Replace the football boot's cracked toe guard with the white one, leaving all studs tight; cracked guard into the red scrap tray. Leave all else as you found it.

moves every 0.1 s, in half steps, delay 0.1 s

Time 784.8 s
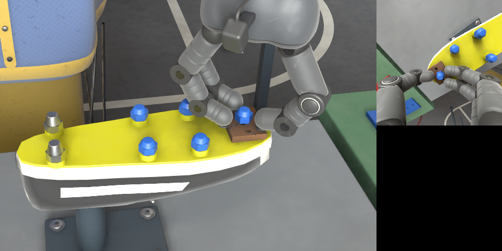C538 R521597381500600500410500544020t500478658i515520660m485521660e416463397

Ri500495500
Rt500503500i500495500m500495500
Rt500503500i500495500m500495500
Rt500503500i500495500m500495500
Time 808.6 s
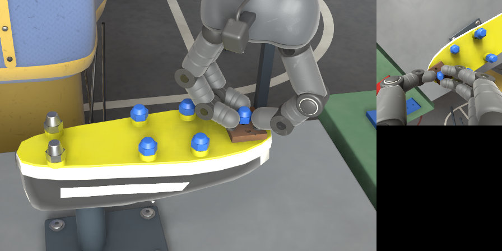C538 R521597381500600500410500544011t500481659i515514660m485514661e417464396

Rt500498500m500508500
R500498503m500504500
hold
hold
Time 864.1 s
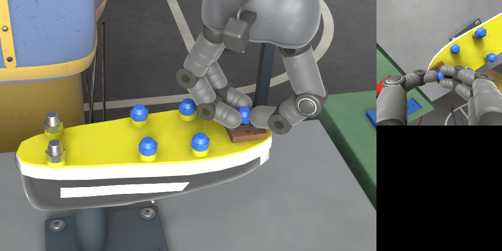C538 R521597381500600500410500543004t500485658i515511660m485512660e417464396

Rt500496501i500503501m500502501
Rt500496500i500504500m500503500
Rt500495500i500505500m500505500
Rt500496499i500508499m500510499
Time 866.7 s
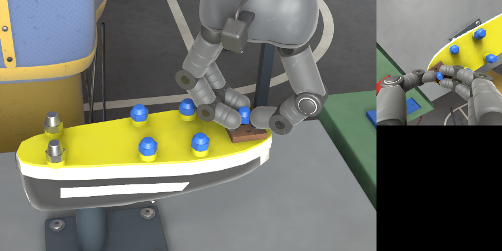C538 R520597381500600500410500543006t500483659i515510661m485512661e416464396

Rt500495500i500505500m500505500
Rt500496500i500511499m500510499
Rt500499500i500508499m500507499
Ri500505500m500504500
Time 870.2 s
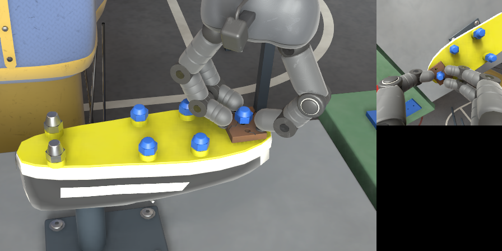C538 R520597381500600500411500545018t500479659i515519661m485520660e417464396

R500498503t500504500i500494500m500495500
Rt500503500i500494500m500495500
Rt500503500i500494500m500495500
Rt500499500i500494500m500495500
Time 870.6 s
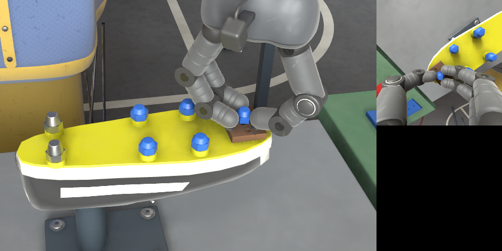C538 R520597381500600500411500546007t500484659i515512661m485514660e417464396

Ri500499500m500495500
Ri500500499m500494499
R502498501500498500500t500503499i500498499m500499499
R502498501500496500500t500505498i500496498m500499498
R502498501500494500500m500499498
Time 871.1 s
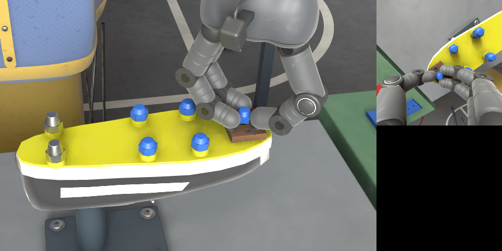C538 R520597381500600500411500545005t500483659i515510661m485511661e417464396

Rt500500499i500499499m500499499
R499498502t500497501i500501500m500500501
Rt500496501i500503500m500501501
Rt500495500i500504500m500503500
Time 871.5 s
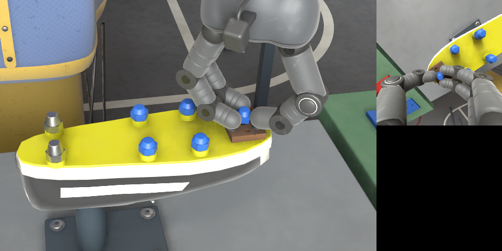C538 R520597381500600500410500543007t500482659i515511661m485512661e417464396

Rt500495500i500505500m500504500
Rt500495500i500509500m500510500
Rt500499500m500510500
Ri500505500m500509499
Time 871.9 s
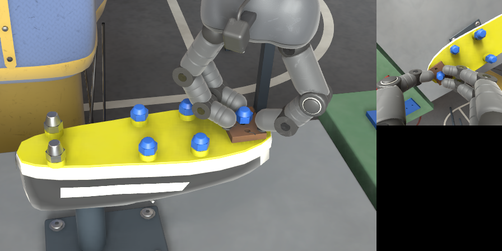C538 R520597381500600500410500543019t500477659i515518661m485518661e417464396

Rm500502500
Rm500499500
Rm500497500
R500498503498502499500
R500498503498504499500t500504500i500496500m500497500e502500501
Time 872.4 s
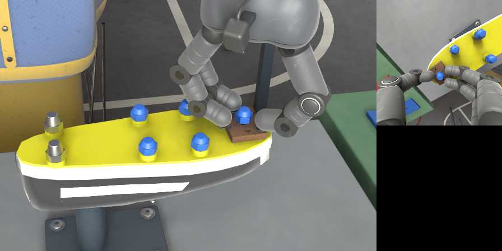C538 R520597381500600500410500543021t500478659i515521661m485521660e417464396

Rt500505500i500494500m500495500e502500501
Rm500495500
Rt500504500i500494500m500495500
Rt500503500i500494500m500495500
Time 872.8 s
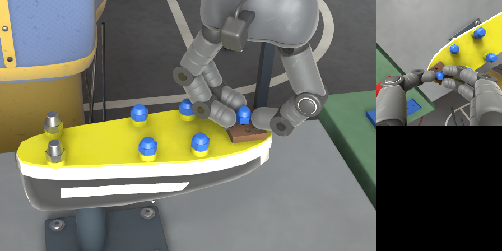C538 R521597381500600499410500544011t500482659i515516661m485516660e417463397

Rt500503500i500494500m500495500
R500498503t500498500i500494500m500495500
Ri500500499m500494499
Rt500500499i500499499m500498499
R502498501500498500500t500504498i500497498
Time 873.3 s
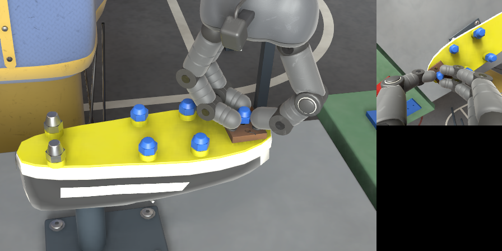C538 R520597381500600499410500544006t500482659i515511661m485511661e417463397

Rt500506498i500496498m500498498
R502498501500498500500t500504498
R500498503500498500500t500500499i500499500m500499500
Rt500497500i500501500m500501500
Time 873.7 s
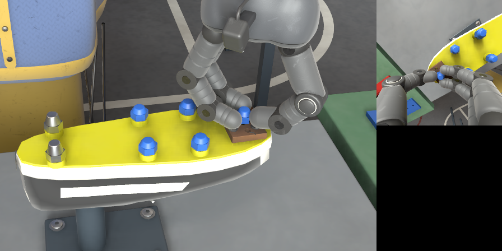C538 R521597381500600500410500543004t500484658i515510660m485511660e417463397

Rt500496500i500503500m500502500
Rt500495500i500504500m500503500
Rt500495500i500505500m500505500
Rt500496500i500510500m500509500
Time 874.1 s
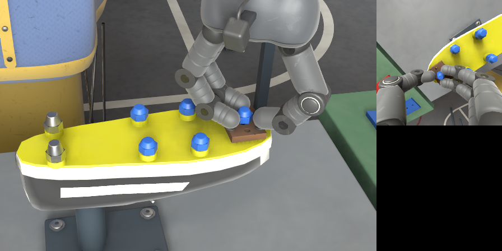C538 R521597381500600500410500543011t500480658i515513660m485513660e417463397

Rt500499501i500509500m500507500
Ri500505500m500504500
Rt500501500i500501500
Ri500499500
hold
R499496502500502500500
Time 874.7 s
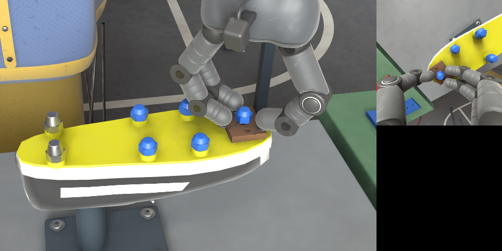C538 R521597381500600500410500543021t500478659i515521660m485521660e417463397

R499496502500504500500t500503500i500496500m500496500
Rt500505500i500495500m500495500
R500498500i500495500m500495500
Rt500504500i500495500m500495500
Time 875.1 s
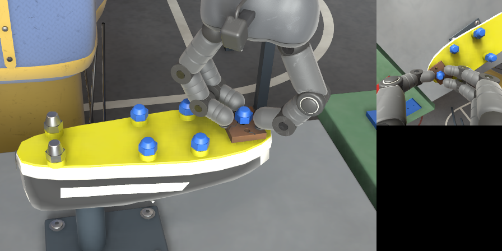C538 R520597381500600500410500544015t500481659i515518660m485518660e417463397

Rt500503500i500495500m500495500
Rt500503500i500495500m500495500
Rt500499500i500494500m500494500
Ri500494500m500494499
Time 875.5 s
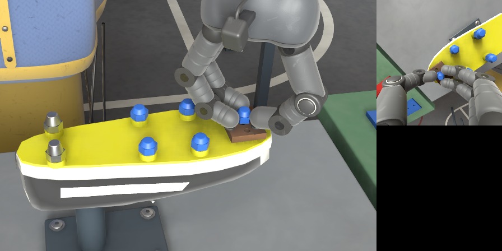C538 R521597380500600500410500544006t500484659i515513660m485513661e417463397

Rt500501499i500499499m500498498
R500498503500498500500t500504498i500500498m500498497
Rt500505497i500499497m500497497
R502498501500498500500t500504498i500498498m500497498
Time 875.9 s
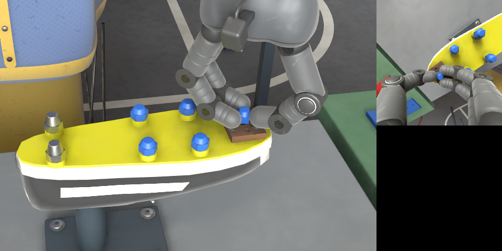C538 R520597381500600500410500544004t500484658i515510660m485512660e417463397

R499498502500498500500t500501500i500499500m500499500
Rt500498501i500500501m500501501
Rt500496501i500502501m500502501
Rt500495500i500503500m500504500
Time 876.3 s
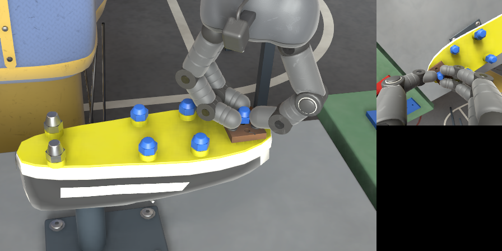C538 R520597381500600500410500543006t500484658i515511660m485512661e417463397

Rt500495500i500505500m500505500
Rt500495500i500510500m500509500
Rt500498500i500508500m500507499
Ri500505500m500503499
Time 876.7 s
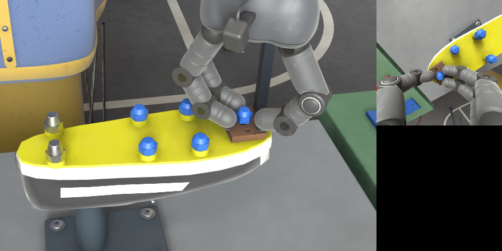C538 R520597380500600500410500543019t500478659i515518660m485519661e417463397

hold
hold
R500498503500502500500
R502498504500504500500t500506500i500495500m500496500
Rm500495500
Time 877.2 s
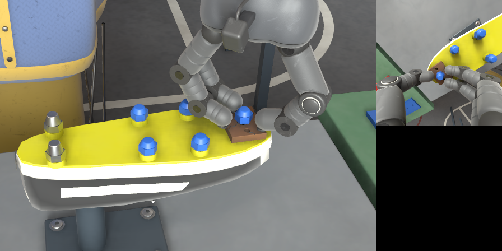C538 R521597381500600500410500544019t500479659i515520660m485520660e417463397

R500498503500502500500t500506500i500495500m500495500
Rt500504500i500495500m500495500
Ri500495500m500495500
Rt500498500i500495500m500495500
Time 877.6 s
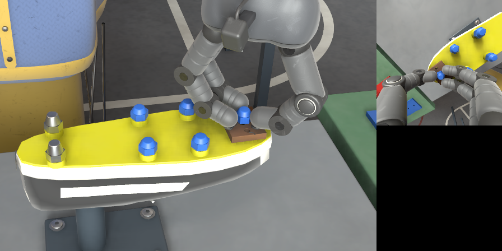C538 R521597381500600500411500545007t500485659i515514661m485514660e417464396

Ri500498500m500495500
Ri500500499m500495500
R502498501500498500500t500501500i500499499m500499500
R502498501t500503499i500497499m500499499
R502498501500498500500t500504498i500496498m500498498
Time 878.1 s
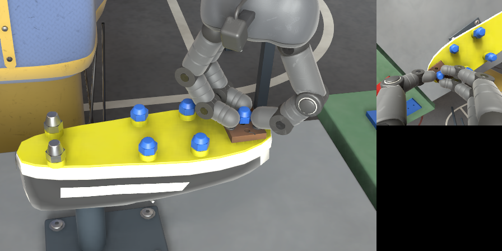C538 R521597381500600500410500544006t500483659i515512660m485511661e417464396

R499498502500496500500t500504498i500496498
Rt500501499i500499499m500500499
Rt500497500i500505500m500506500
Rt500494500i500509500m500509500
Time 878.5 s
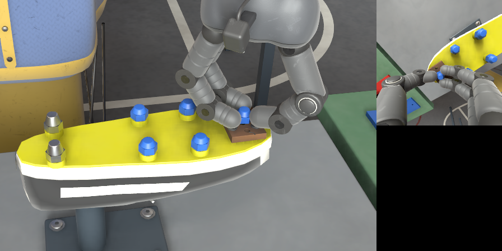C538 R521597381500600500409500542005t500484658i515512660m485511660e417463397

Rt500494500i500509500m500509500
hold
Ri500502500
hold
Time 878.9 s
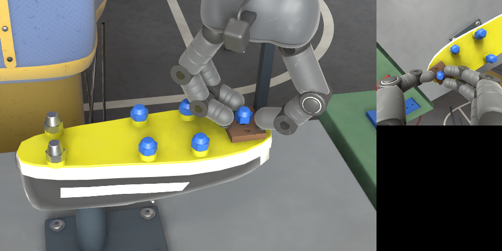C538 R521597381500600500409500542021t500478658i515521660m485521660e417463397

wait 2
R502498501498502499500
R502498501498506499500t500505500i500496500m500496500
Rt500506500i500495500m500495500
Ri500495500m500495500
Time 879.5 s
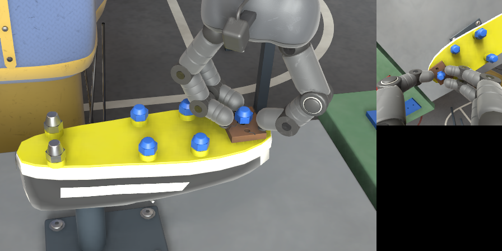C538 R521597381500600500410501544019t500479658i515520660m485520660e416464396

Rt500503500i500495500m500495500
Rt500503500i500495500m500495500
Ri500495500m500495500
Rt500503500i500495500m500495500
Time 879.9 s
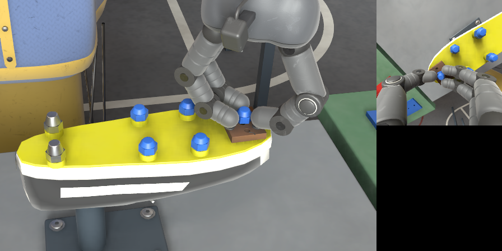C538 R521597381501600500411501545006t500485658i515513660m485513660e416464396

Rt500498500i500501500m500495500
Rm500494499
R500498503500498500500t500502499i500498499m500498499
R502498501500496500500t500505498i500495498m500498497
R500498500m500498497
